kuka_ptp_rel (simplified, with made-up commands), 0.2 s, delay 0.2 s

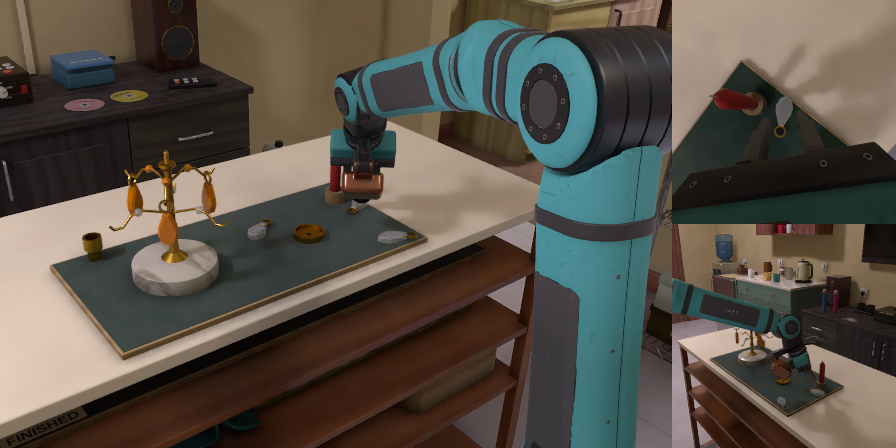R joints 30 6 106 -13 46 -152, 667 -392 66, 26 -34 -90, -78 -62 1, 36. Camera -57 567 615, 56 -69 -47, -77 -64 3

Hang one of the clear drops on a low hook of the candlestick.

PTP_REL {A1 0.36, A2 0.87, A3 0.32, A4 0.53, A5 -1.38, A6 -0.32}
